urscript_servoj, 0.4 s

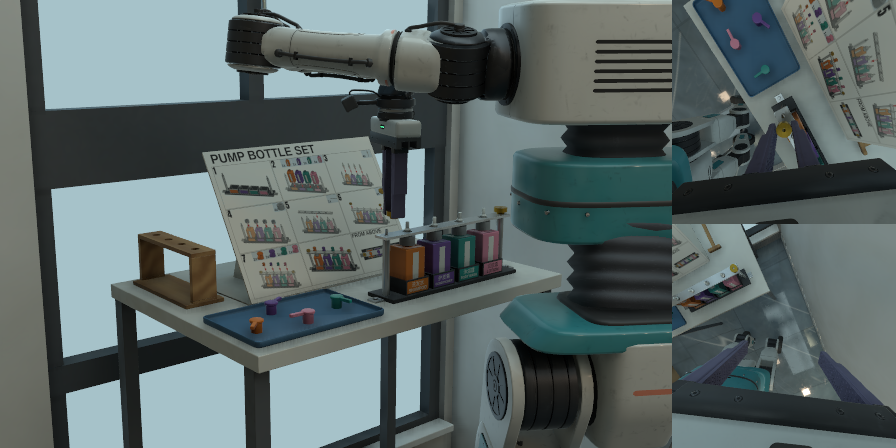R joints 150 47 -111 115 -44 98 -117, 315 -199 421, 0 0 -100, 0 -100 0, 128. L joints 105 68 -109 130 -89 83 162, 341 271 167, 0 0 -100, 98 20 0, 27. Torso joints 390. Base. Camera -1168 563 465, 97 -12 -21, -12 -99 0
servoj([2.6137, 0.8232, -1.9291, 1.9989, -0.7758, 1.7058, -2.0394]) # right
rq_move(0) # right
servoj([1.8401, 1.1894, -1.9041, 2.2711, -1.5458, 1.4452, 2.8331]) # left
rq_move(202) # left
set_torso([0.390])
set_base([0.000, 0.000, 0.0000])

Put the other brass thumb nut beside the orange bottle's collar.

servoj([1.8179, 1.2387, -1.9183, 2.2710, -1.5813, 1.4358, 2.7877]) # left
rq_move(255) # left
